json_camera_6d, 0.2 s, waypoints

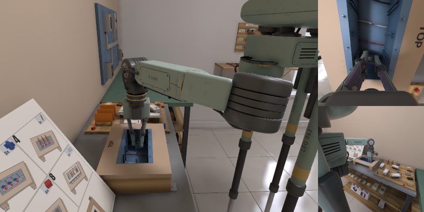R -75 118 694, -2 93 36, -100 2 -10, 14. Base. Camera 405, 2 -93 -37
{"arm": {"position": [-0.075, 0.118, 0.694], "rotation": [0.097, 0.365, -0.926, -0.995, 0.016, -0.097], "gripper": 0.014}, "base": [0.000, 0.000, 0.000]}

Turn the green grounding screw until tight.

{"arm": {"position": [-0.072, 0.117, 0.695], "rotation": [0.607, 0.303, -0.735, -0.794, 0.208, -0.571], "gripper": 0.014}, "base": [0.000, 0.000, 0.000]}
